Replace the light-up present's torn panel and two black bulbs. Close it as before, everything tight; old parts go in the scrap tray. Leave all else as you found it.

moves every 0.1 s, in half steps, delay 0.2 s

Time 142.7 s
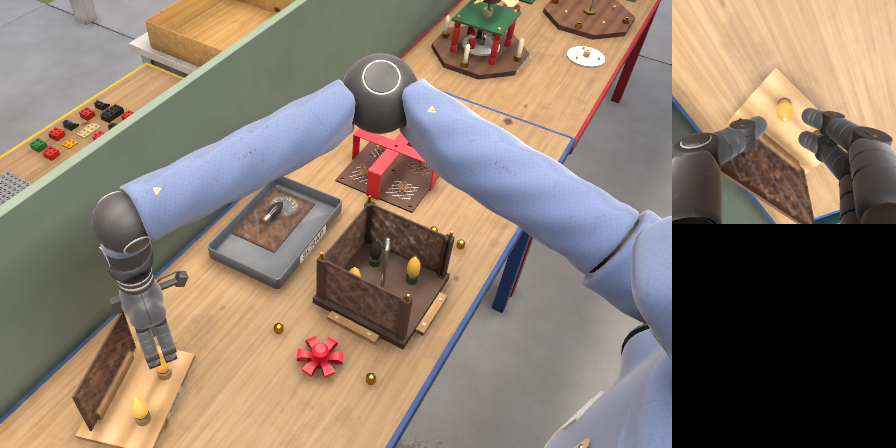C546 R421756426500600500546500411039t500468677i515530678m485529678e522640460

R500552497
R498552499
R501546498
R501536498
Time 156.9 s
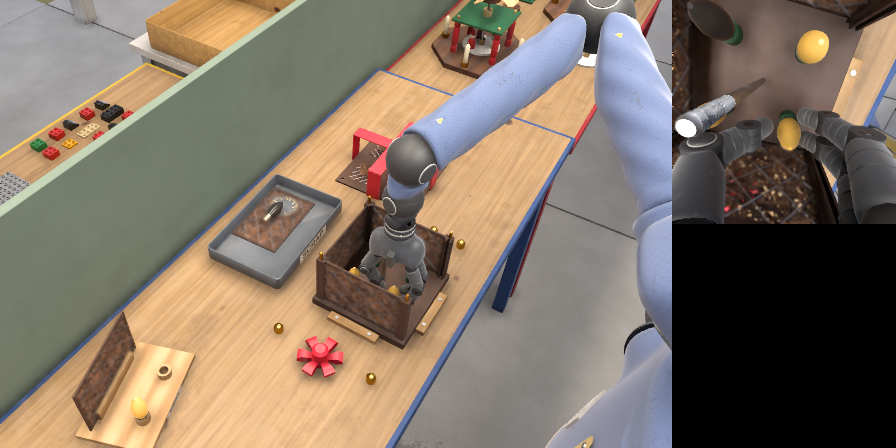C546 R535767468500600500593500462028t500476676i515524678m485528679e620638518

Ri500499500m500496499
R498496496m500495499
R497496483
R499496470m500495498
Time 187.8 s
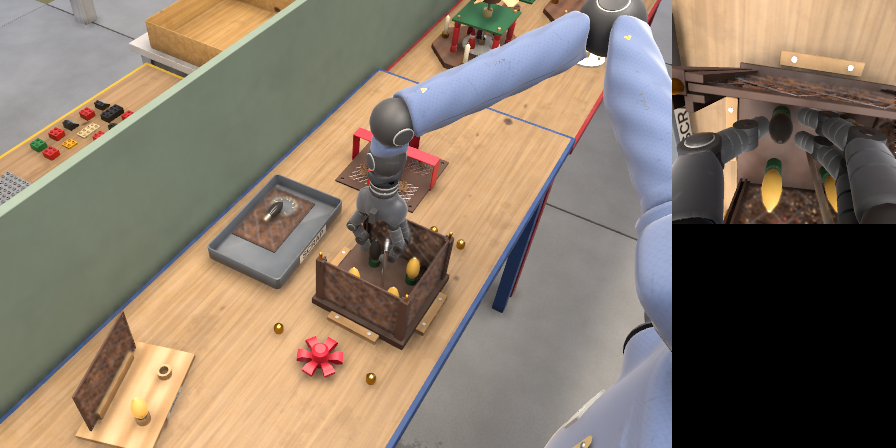C546 R529768498500600500589500454030t500471677i515524678m485524678e627640519

R479496505
R485496521t500503499
R499498529t500499500
R514496529
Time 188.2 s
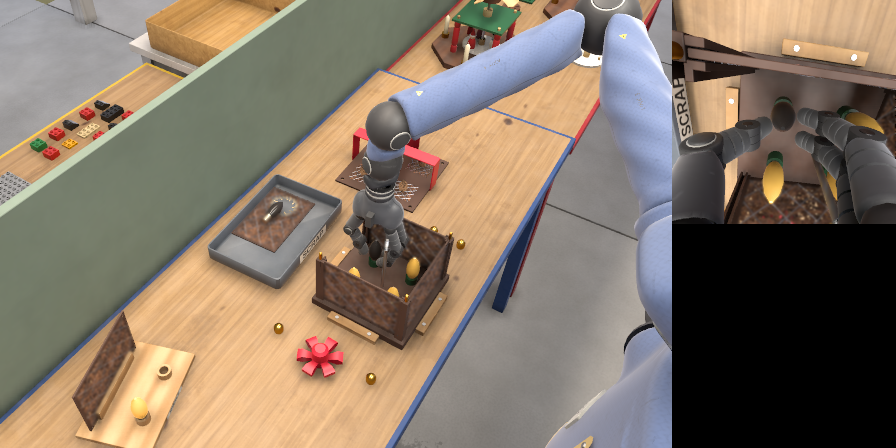C546 R526768497500600500589500454027t500476676i515527678m485525678e624639518

R521494522i500496499
R527496507m500497500
R526498491
R510498483
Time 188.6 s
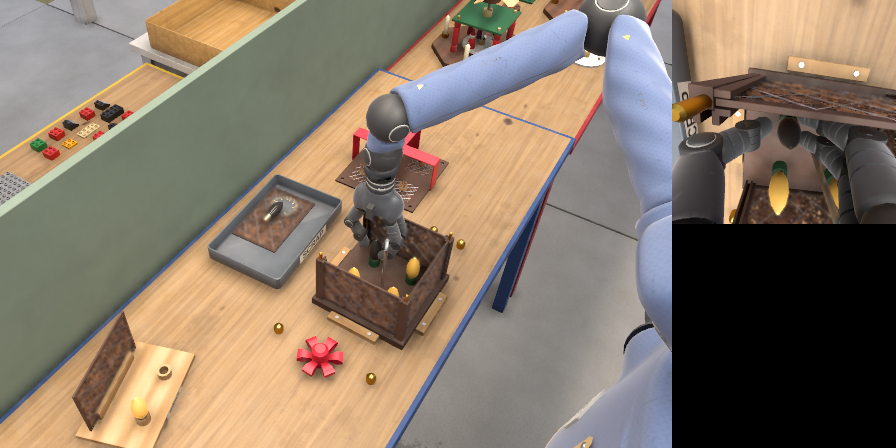C546 R529767502500600500589500454029t500475676i515525678m485528678e629640519

R492496480
R486496478
R488498475e480496498
R494498474
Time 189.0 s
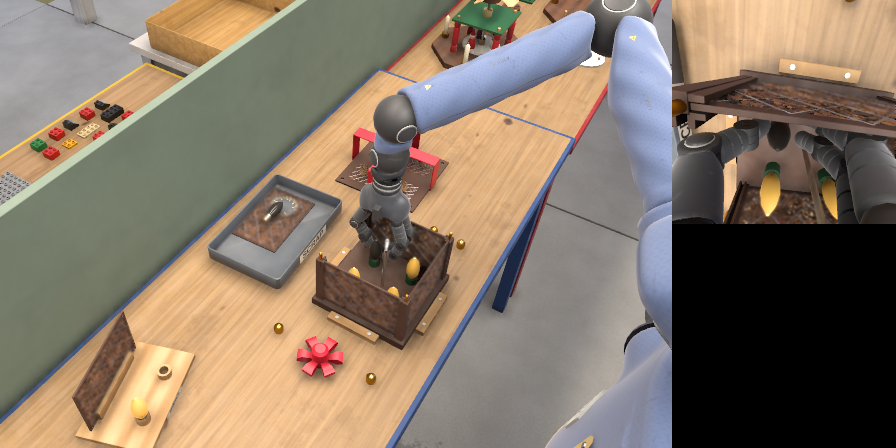C546 R530768500500600500589501454029t500472677i515524678m485524678e628640519

R497496473t500503499
R489496488
R479498505t500504499
R483498520
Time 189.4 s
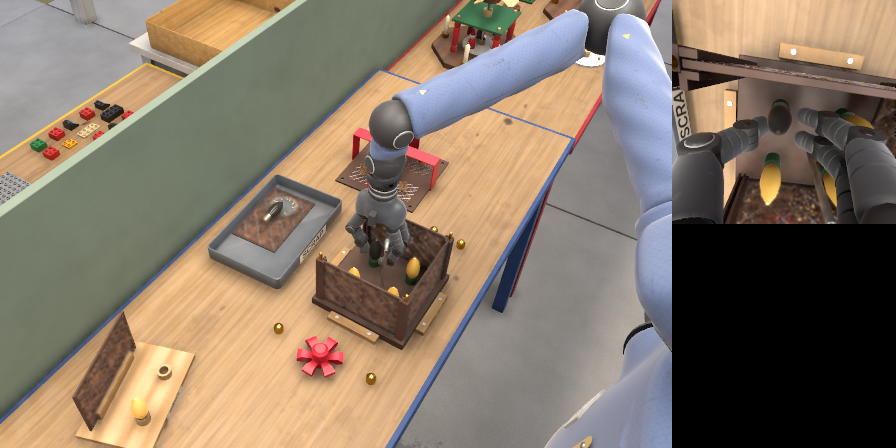C546 R528767495500600500589501454029t500472677i515524678m485524678e625639519

R498498528t500500501i500500501
R512496531i500497500
R523494523t500499500i500496499
R529494508m500498499
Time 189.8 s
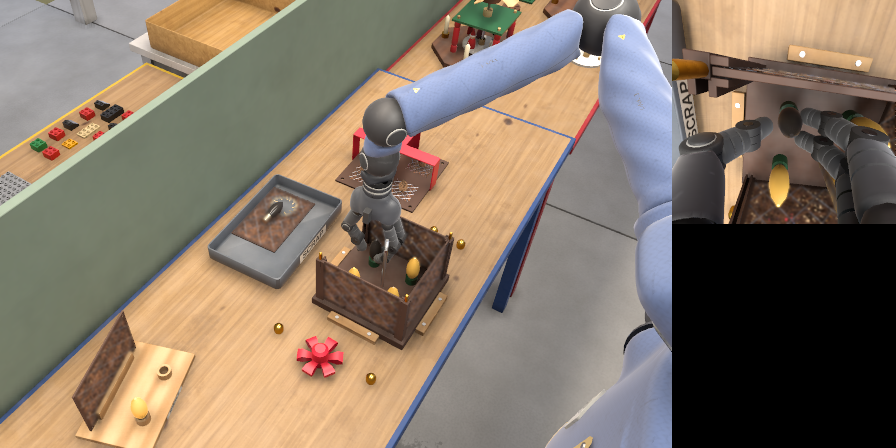C546 R526768499500600500589500454028t500475676i515528679m485524678e625640519

R526496491m500496499e520500499
R508498481
R492496480m500499500
R487498476
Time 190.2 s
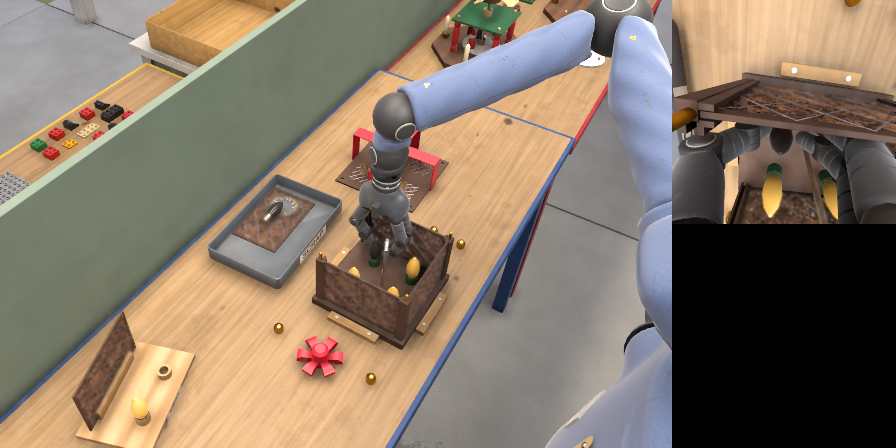C546 R531767502500600500589500454028t500474676i515524678m485525678e630640519

R490498476m500501500
R494498474
R497498473t500503500
R488498486
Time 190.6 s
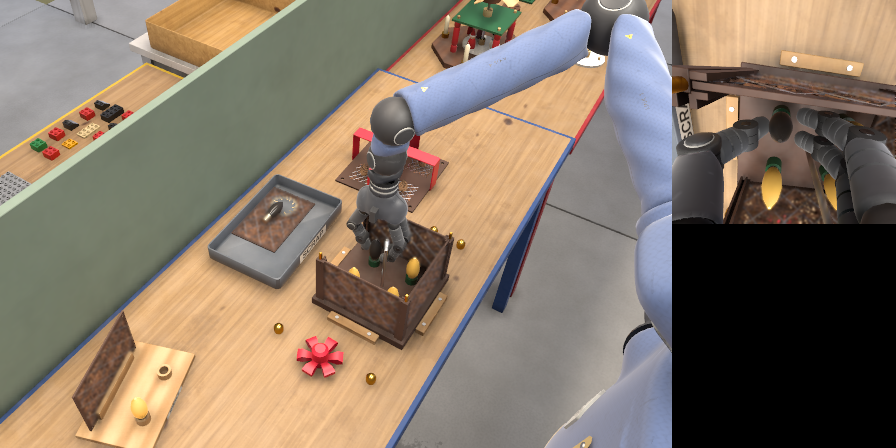C546 R529767498500600500589501454030t500472677i515524678m485524678e627639519

R479498505t500504499
R485496521
R498496528t500500499
R501498520t500499500
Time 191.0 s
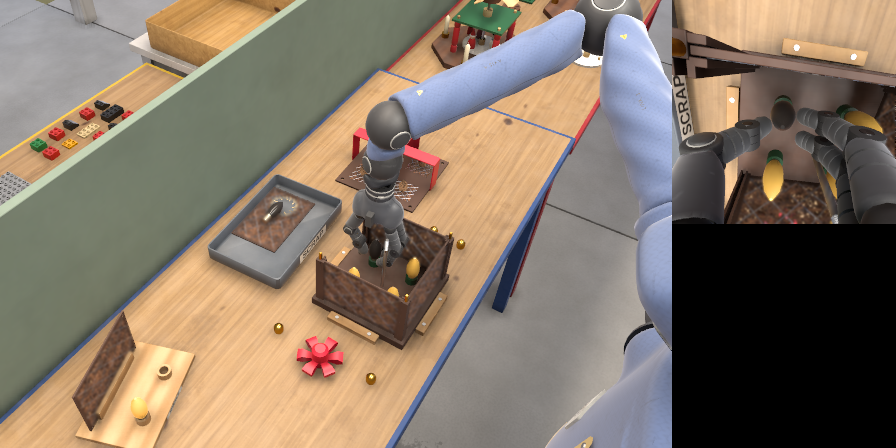C546 R526767496500600500589500454027t500475677i515524678m485525678e624640519

R501498506
Ri500496499
Ri500496499m500498500
R500496500i500495499
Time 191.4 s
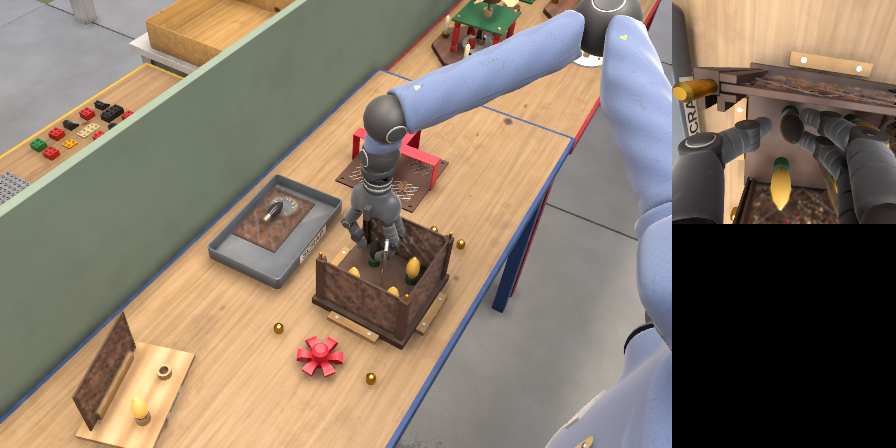C546 R526767500500600500589500454029t500475676i515527679m485526678e625640519

R509496509m500497500e510498500
R520494514i500495499
R527494507m500495499
R527498492i500501500m500494498
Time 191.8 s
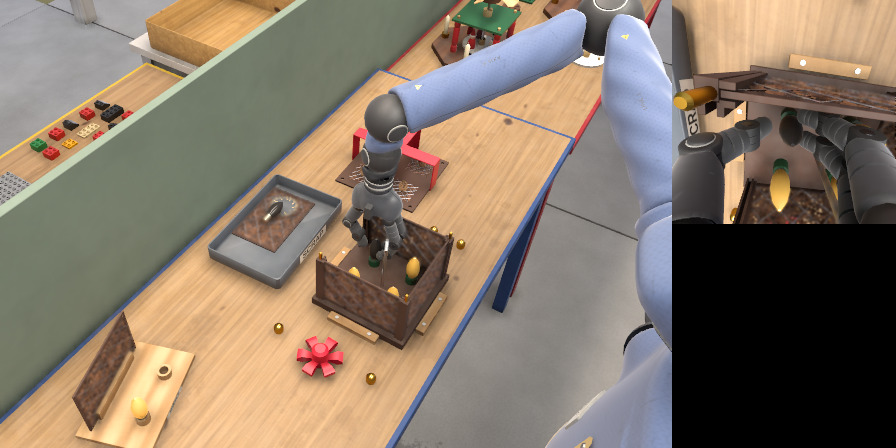C546 R528767502500600500589500454028t500475676i515523678m485528679e627639519

R512498484
R494496481m500501500
R486498475t500501500i500501500
R488498475
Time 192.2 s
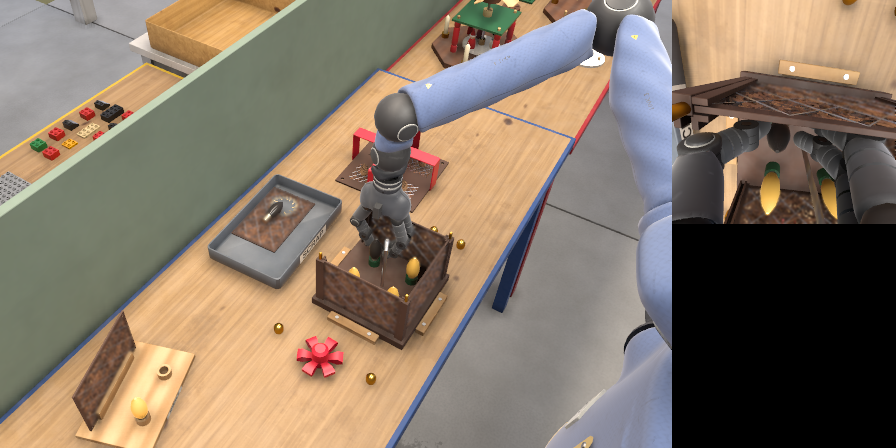C546 R531767501499600500589501454028t500473677i515523678m485523678e630640519

R494498474t500502500
R496496475
R488496486t500504499
R479498505
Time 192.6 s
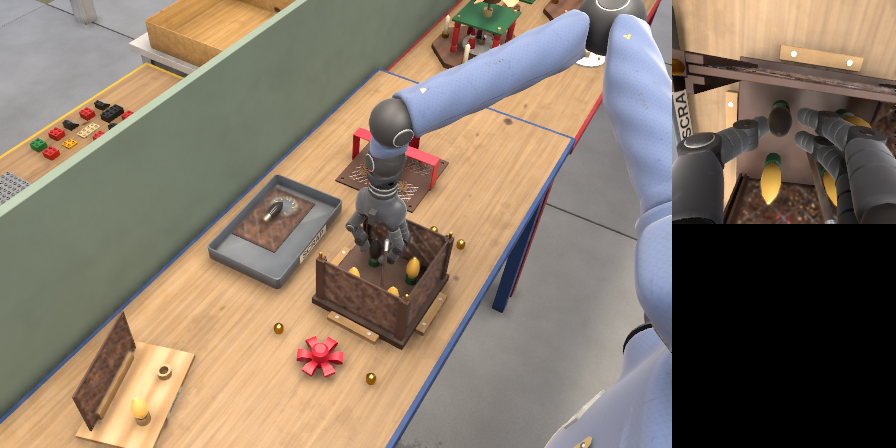C546 R529767496500600500589500454030t500472677i515524678m485524678e627640519

R485498521e488500499
R499496529t500499500
R512494531
R523496523i500496499
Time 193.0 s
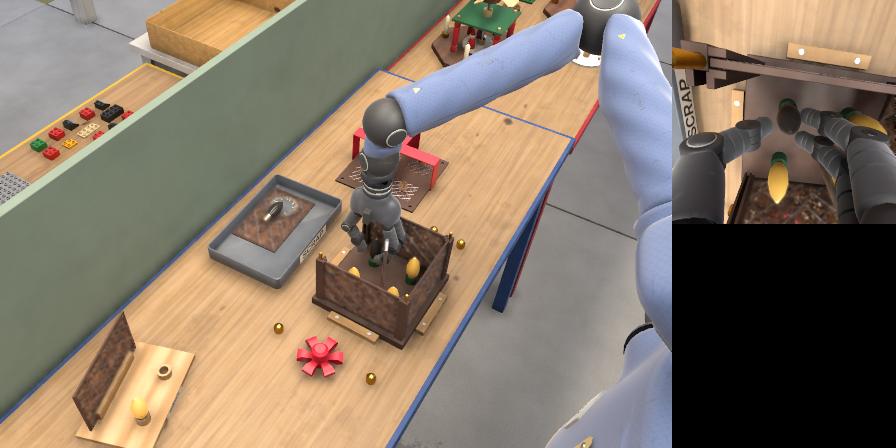C546 R526767498500600500589500454028t500475676i515528678m485524678e624639518

R529496508i500498500
R526496491m500496499
R510496483
R491498481m500499500
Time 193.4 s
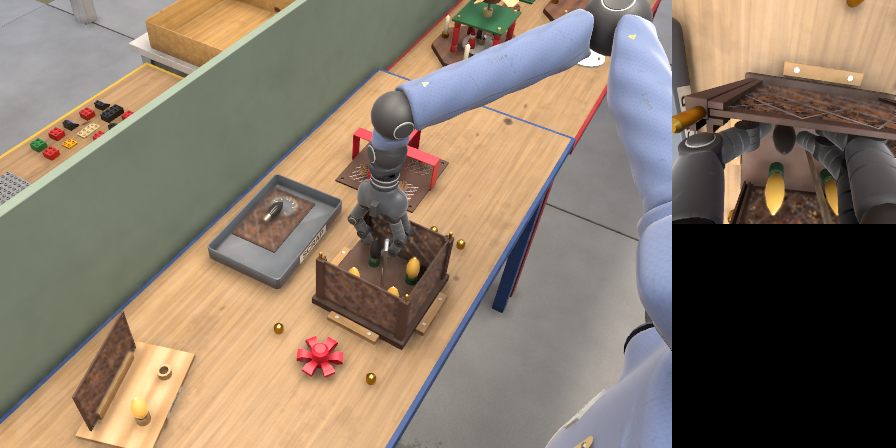C546 R531767502500600500589500454028t500474676i515524678m485525678e630640519

R487498481
R490498486500506500500t500502500
R492496494500534500500t500503500e488502499
R489496502500558500500
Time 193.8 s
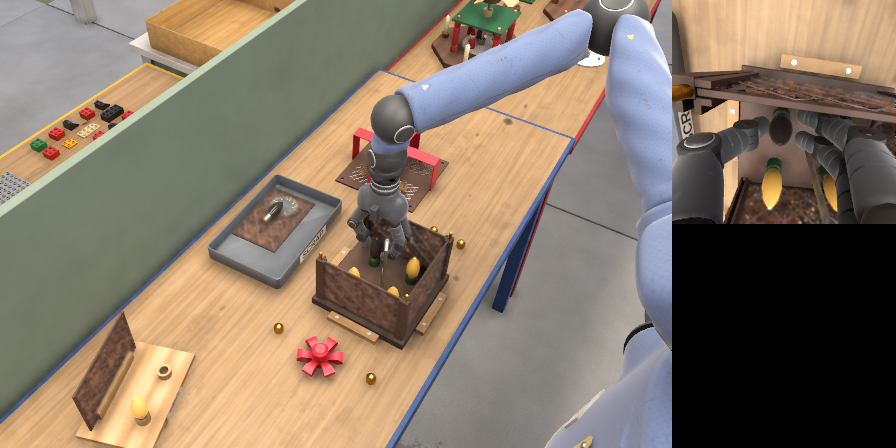C546 R529767499500600500588500453030t500472677i515524678m485524678e628640519

R492496501500546500500t500502499
hold
Rt500499500
hold
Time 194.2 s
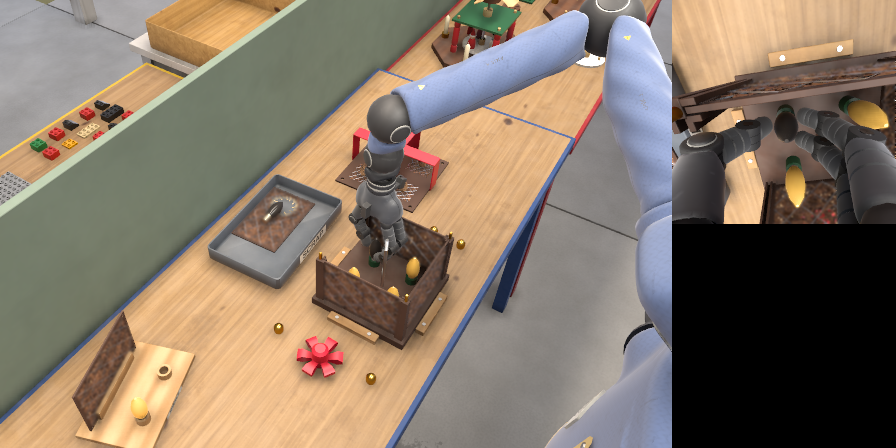C546 R528767500500600500571500429027t500475676i515524678m485524678e627641519

R500496497500494500500
R500498497500466500500
R497498498500442500500e492492497
R493496500500454500500
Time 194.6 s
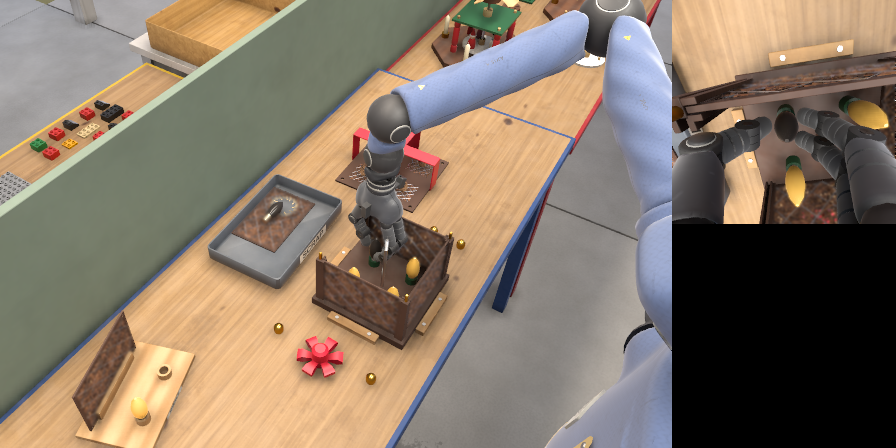C546 R528766500500600500574500432027t500474677i515524678m485524678e627641519

R490494503
R504498512
R517498517
R524498512
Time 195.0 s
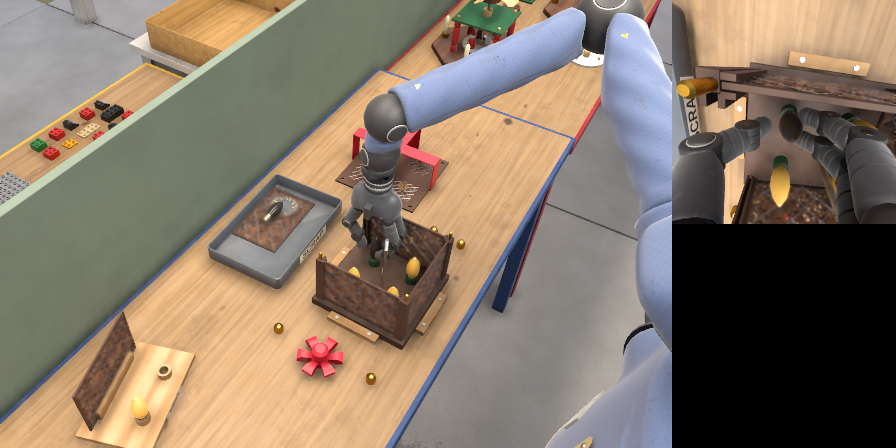C546 R526766500500600500589500454029t500474677i515526679m485526678e625639518

R517498500500506500500m500496499
R499498484501532498500m500496499
R485496477501558498500m500498500e482506502
R484496481501546498500m500499500
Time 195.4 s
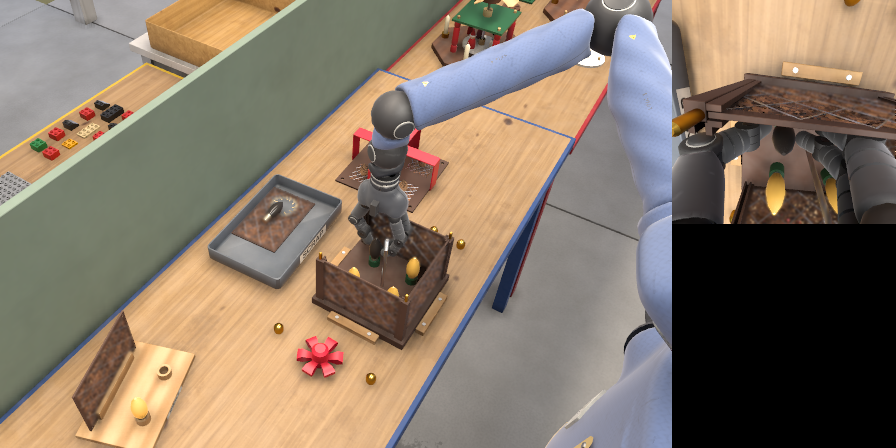C546 R530767502500600499587500450028t500474677i515524678m485525678e629640519

R493496493500518500500m500501500
Rm500501500
hold
Rt500504500i500495500m500495500
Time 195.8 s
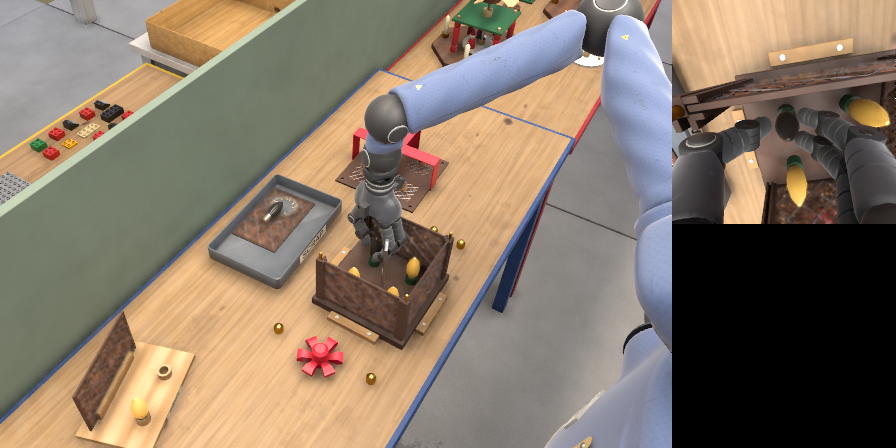C546 R528767500500600500571500429028t500474677i515524678m485525678e626640519

Rt500505500
Rt500505500i500495500m500495500
Rt500502500i500499500m500498500
Rt500503499i500496499m500497499
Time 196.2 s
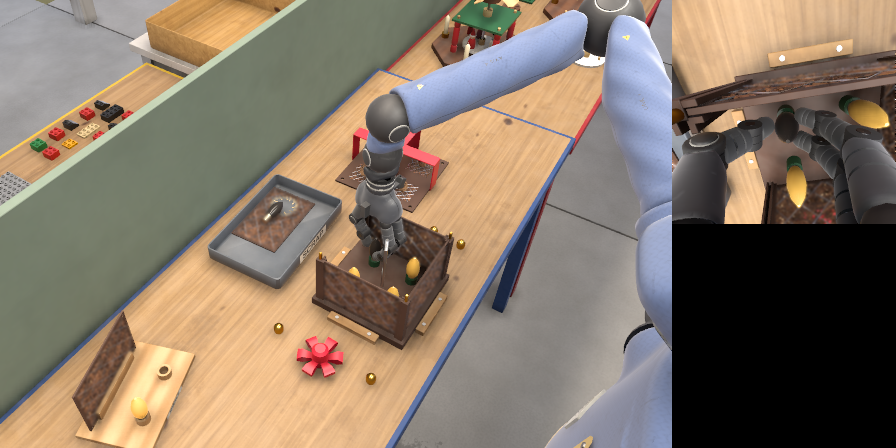C546 R528767500500600500571500429020t500478677i515521679m485521679e626640519

Rt500506497i500494497m500494497
R500496497502498501500t500509496i500492497m500492497
R501496496502478501500t500507498i500493498m500494498
R501494496500456500500t500505499i500495499m500496499
R501494496500446500500
R500496497500446500500t500506497i500495498m500495498e497492498
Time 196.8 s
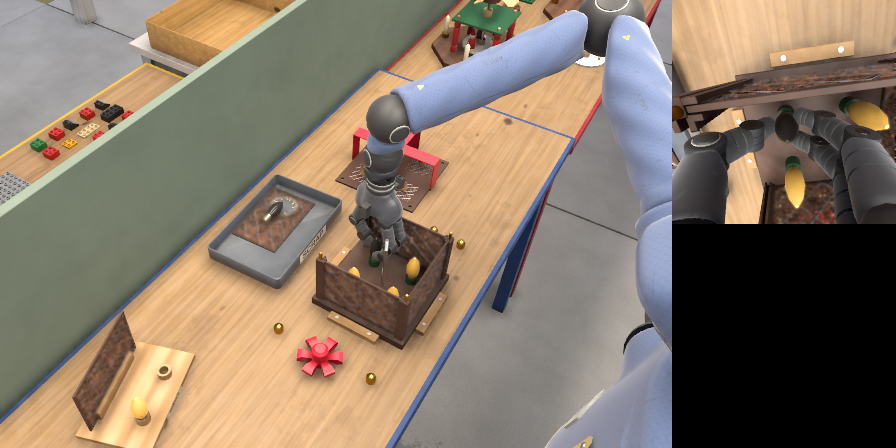C546 R528767500500600500578500438018t500479676i515520678m485519678e626640519

R500496497500444500500t500507497i500494498
R501494496500448500500t500508497i500493498m500494498
R501490496500468500500i500493497
R501488498t500509497i500492497m500493498
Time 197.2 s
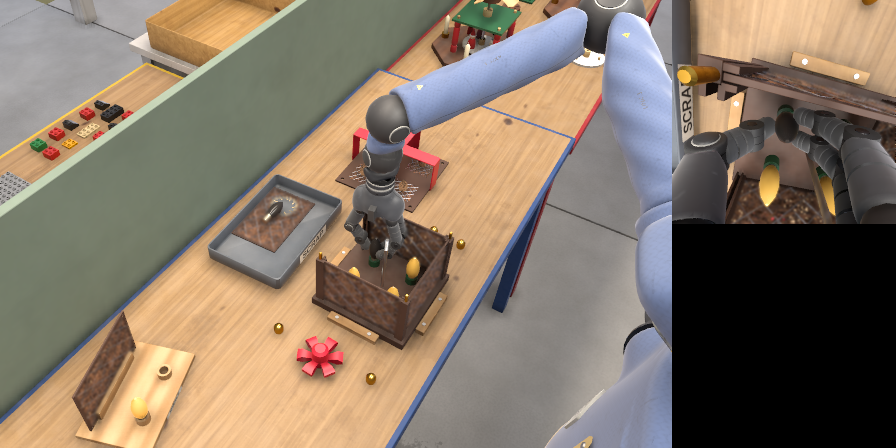C546 R528767499500600500595500469018t500479676i515520678m485520678e625638518

hold
R500490497
hold
hold
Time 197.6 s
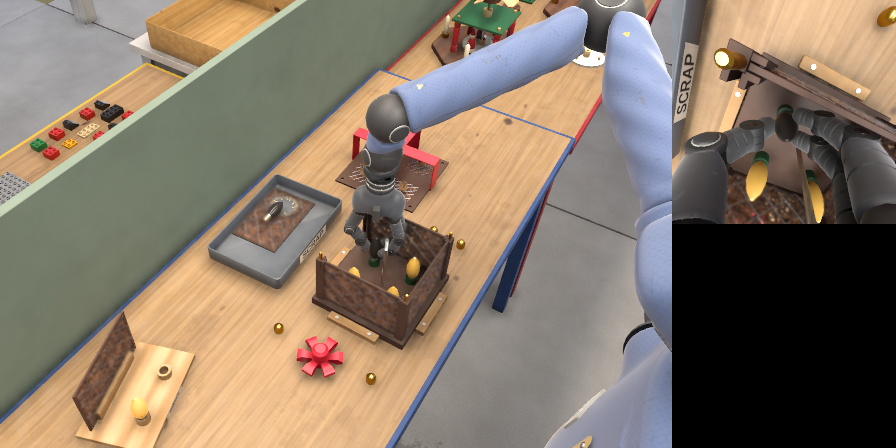C546 R528766499500600500598500483017t500479676i515519678m485519678e626638518

R500496497
hold
hold
hold
R500498497
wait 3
R501496498i500493498
R501494498t500504499i500497499m500497499
R500492497t500499500i500501500m500501500
R500492497t500498500i500502500m500502500
Rt500497500i500503500m500503500
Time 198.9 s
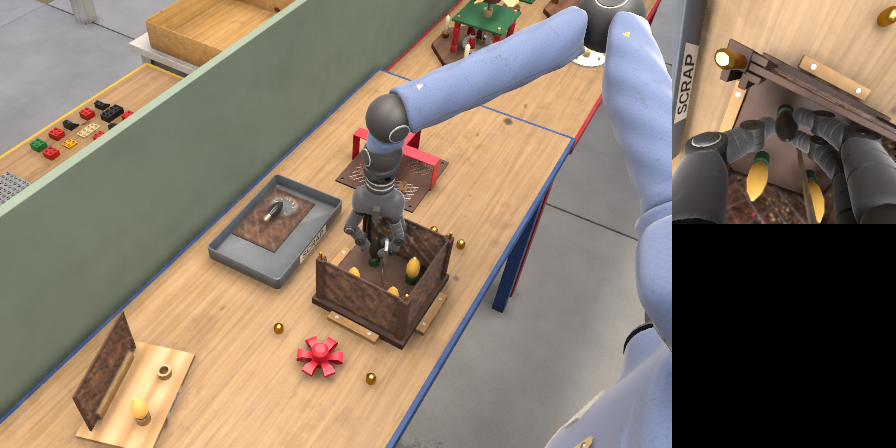C546 R528766499500600500598500482018t500479677i515520678m485520678e626638518

R502494497t500497500i500503500m500503500
R502496497502506501500
R501502498500534500500t500498500
R500506500500564500500
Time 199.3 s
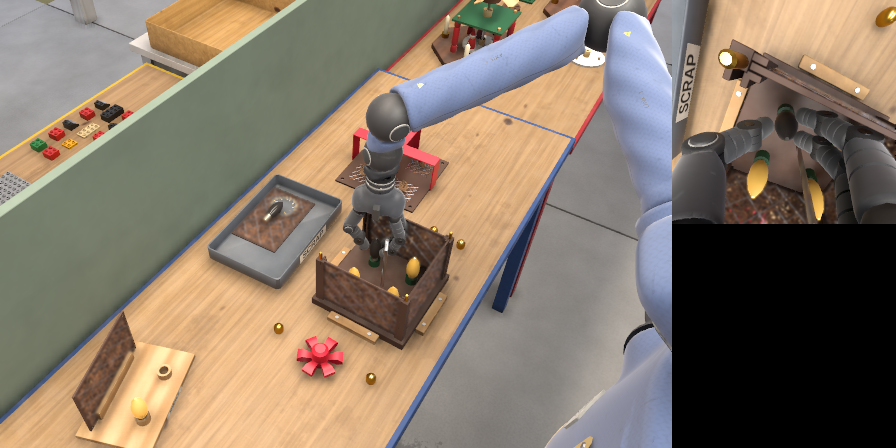C546 R528765499500600500598500482025t500476677i515523678m485523678e626638518

R500506500500580500500e499518504
R500500497500576500500
R500496497500548500500
hold
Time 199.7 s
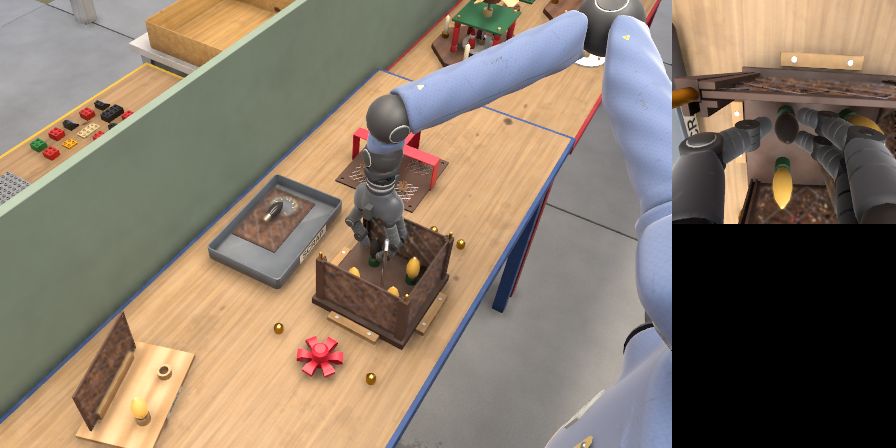C546 R528767500500600500580500440027t500474677i515524678m485524678e626640519

hold
hold
Rt500505500i500495500m500494500
hold
Rt500505500i500495500m500494500
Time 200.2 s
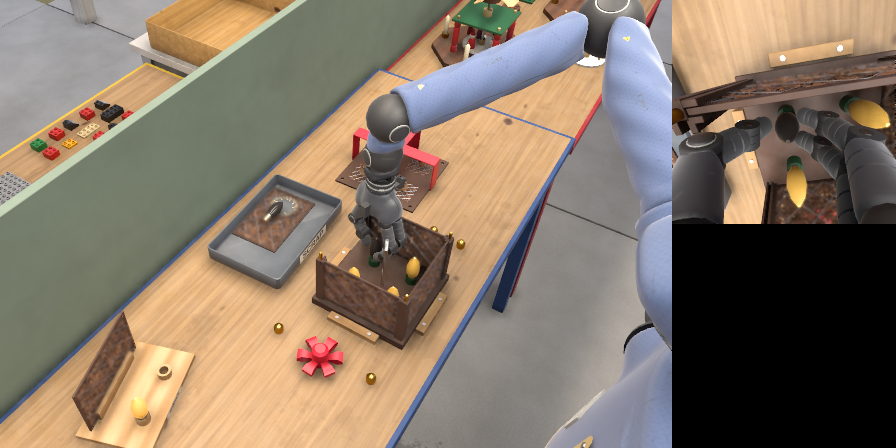C546 R528767500500600500571500430025t500475677i515523678m485523678e627641519

Rt500501499i500498499m500498499
Rt500504498i500496498m500496498
Rt500508497i500494497m500493497
Rt500509497i500492497m500492497
Ri500493498
R501494496500490500500
R501494496500468500500i500492498
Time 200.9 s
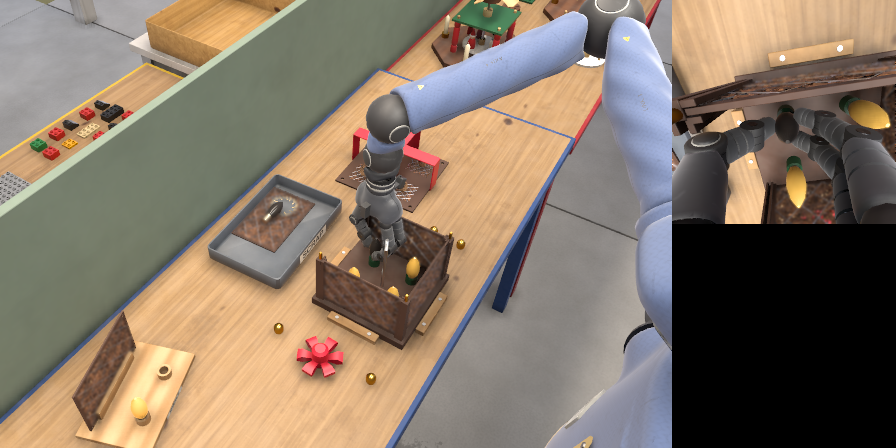C546 R528767500500600500571500430018t500480676i515520678m485520678e627641519

R501494496502450501500
R501494496502444501500e500490497
R501494496500444500500
R500494497500444500500
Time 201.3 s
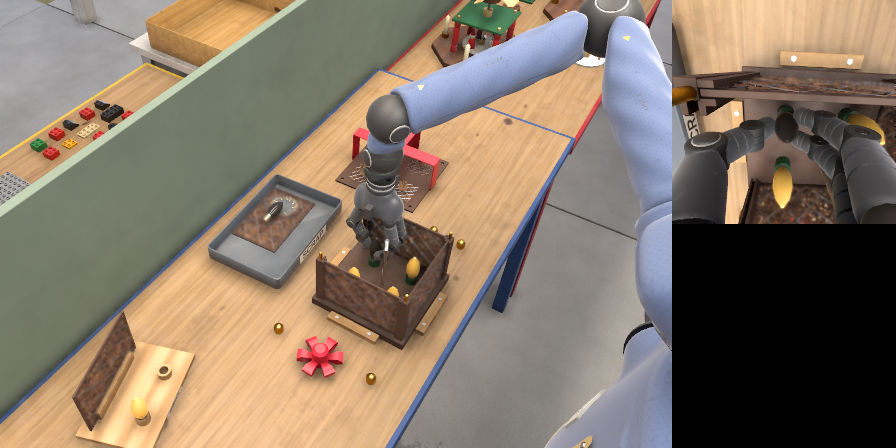C546 R528767499500600500589500454017t500480676i515520678m485519678e627640519

R500492497500458500500
R500488497500480500500
R501488498
hold
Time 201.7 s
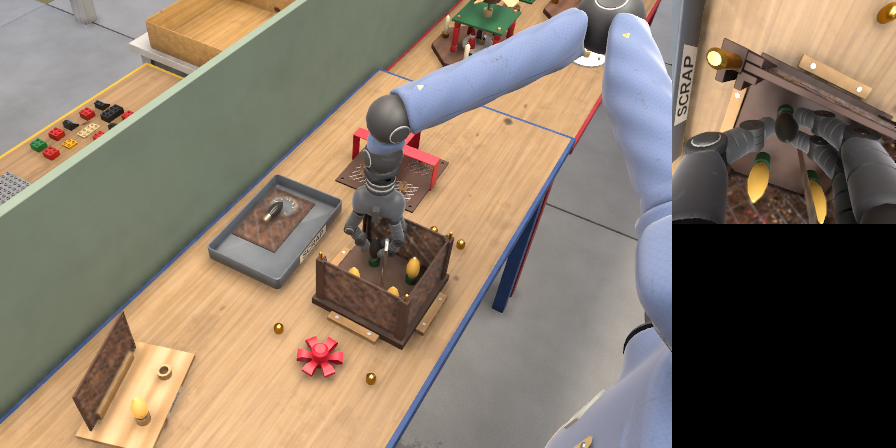C546 R528766499500600500598500482017t500479676i515520678m485519678e626639518

hold
hold
R500496497
hold
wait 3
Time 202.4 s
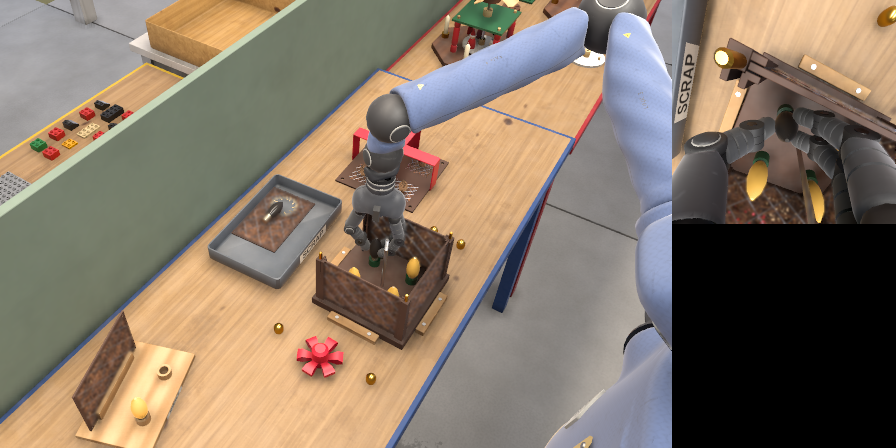C546 R528766499500600500598500482018t500479676i515520678m485519678e626639518

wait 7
R500494497t500507497i500495498m500495498
R500492497t500503499i500498499m500498499
Rt500499500i500501500m500501500
Rt500498500i500502500m500502500
Rt500497500i500503500m500503500
R501496498500506500500t500497500i500503500m500503500
R501500498500534500500
R501506498500564500500t500498500
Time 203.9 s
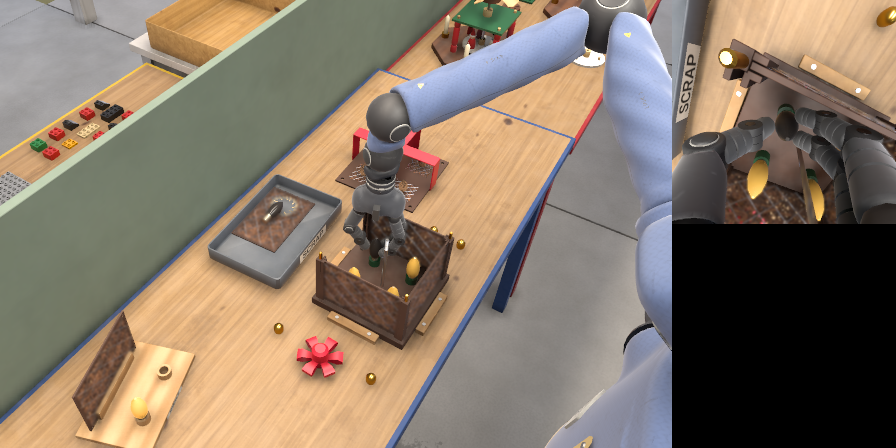C546 R528765499500600500598500482022t500477676i515522678m485522678e626638518

R501504498500580500500e502516504
R500500500501578498500
R500496497501548498500
hold
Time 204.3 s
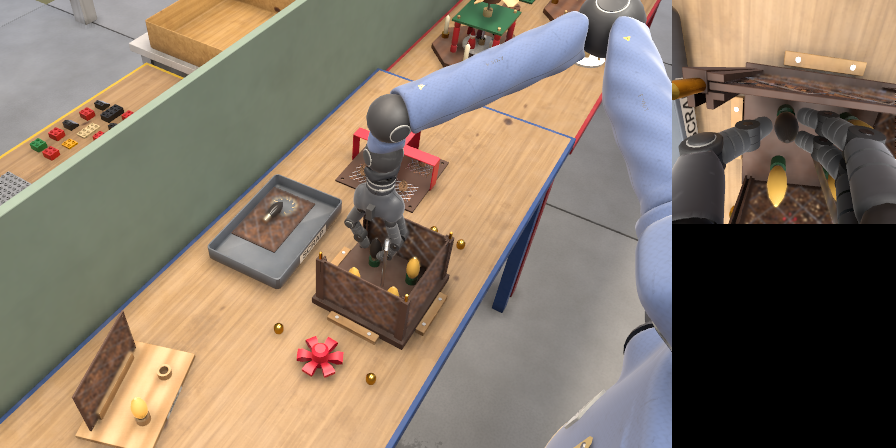C546 R528767500500600500584500446027t500475676i515524678m485524678e627641519

hold
R501498498500500500500
Rt500504500i500495500m500495500
R500496497t500505500i500494500
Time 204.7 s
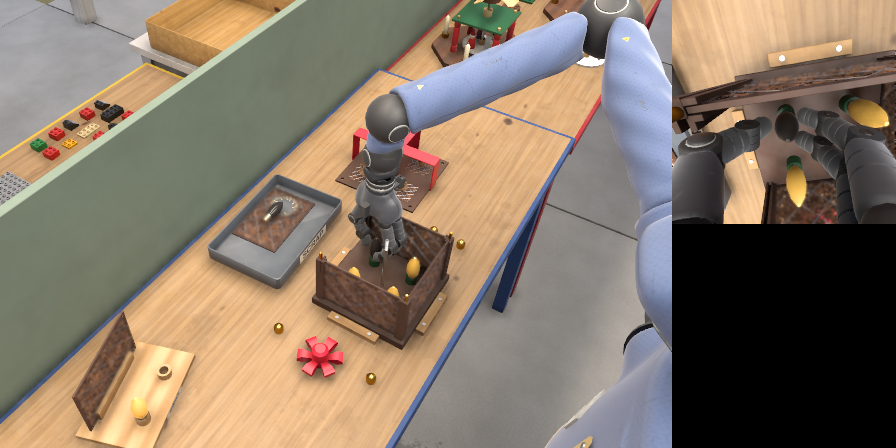C546 R528767500500600500571500429027t500474676i515524678m485524678e627642519

Ri500494500m500495500
Rt500505500i500499499m500499499
Rt500502499i500496498m500497499
Rt500506498i500493498m500494498
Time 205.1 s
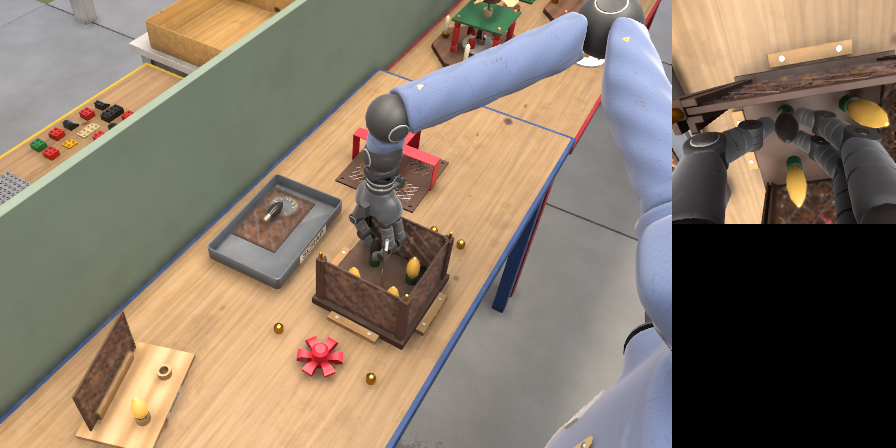C546 R528767500500600500571500429019t500479677i515521678m485521678e627642519

R501498496502496501500t500508496i500490497m500491497
R501496496502478501500i500491497
R501496496500458500500t500509497i500491497
R500496497500446500500m500493498
R500494497500444500500e497492498
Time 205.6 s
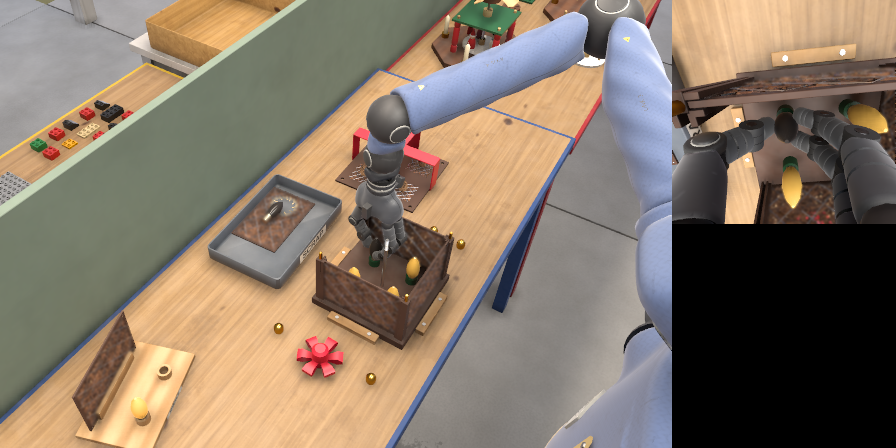C546 R528767500500600500578500437017t500479676i515519678m485519678e627641519

R500494497500444500500
R500494497500448500500
R500490497500468500500
R500488497
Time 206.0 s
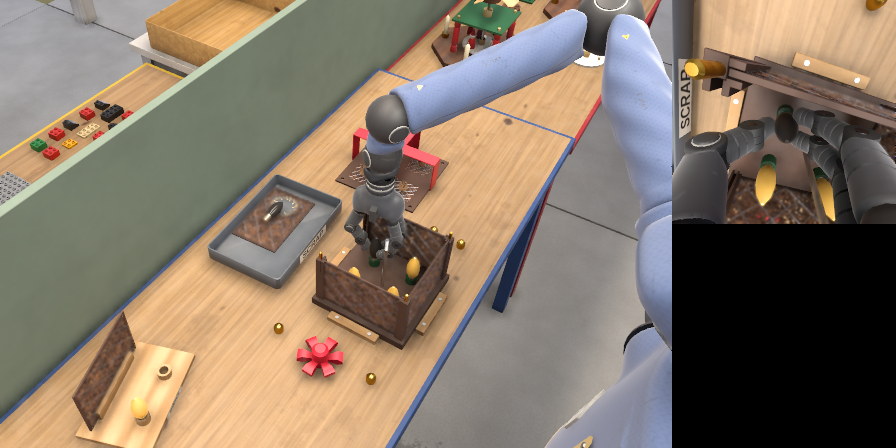C546 R528767499500600500596500474017t500479676i515519678m485519678e626640519

hold
hold
hold
R501496496
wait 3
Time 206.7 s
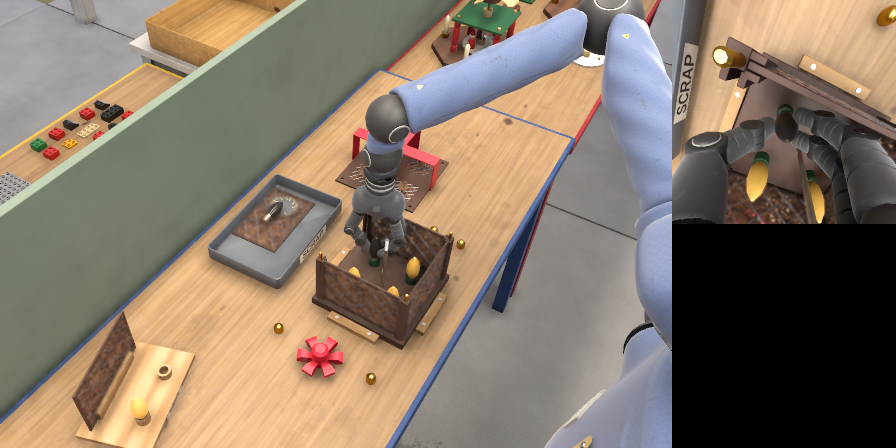C546 R528766499500600500598500482017t500479676i515519678m485519678e626639519

R500494497t500506498i500495499m500496499
R500490497t500501500i500499500m500499500
Rt500499500i500501500m500501500
Rt500497500i500502500m500502500
Rt500496499i500503499m500503499
R501498498500504500500i500503499m500503499
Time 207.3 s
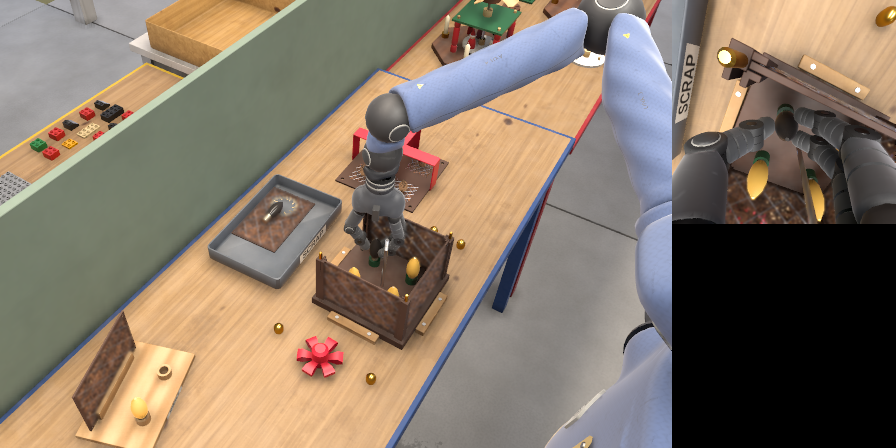C546 R528765499500600500598500482020t500478677i515521679m485520679e626639519

R500502500500532500500t500498500m500503500
R500506500500564500500
R501504498500580500500e508518506
R503500500500578500500
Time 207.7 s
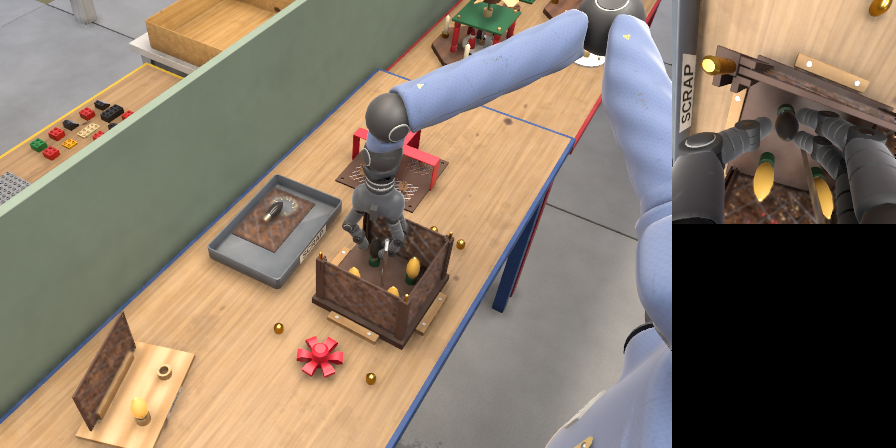C546 R527766499500600500594500467027t500474676i515524678m485524678e626640519

R501496498502550501500
hold
hold
R500498497
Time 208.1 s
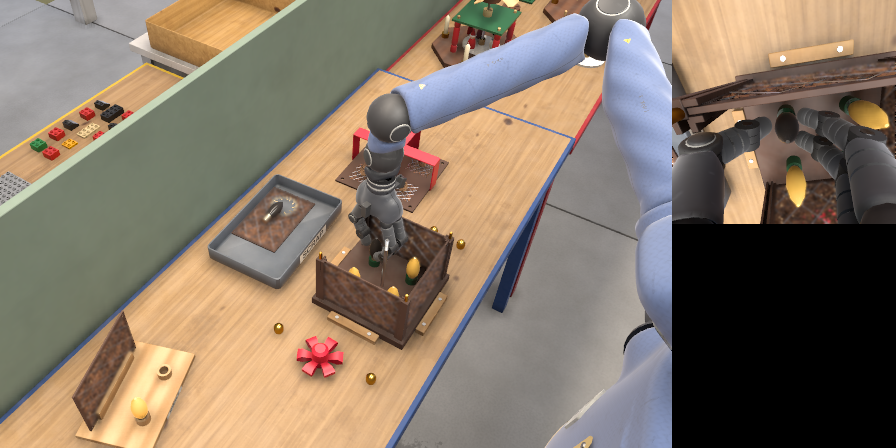C546 R528767500499600500571500429028t500474677i515524678m485524678e628643520

Rt500504500i500496500m500495500
Rt500505500i500495500
Rt500505500m500494500
Rt500505500i500501500m500499500
Rt500503499i500498499m500497499
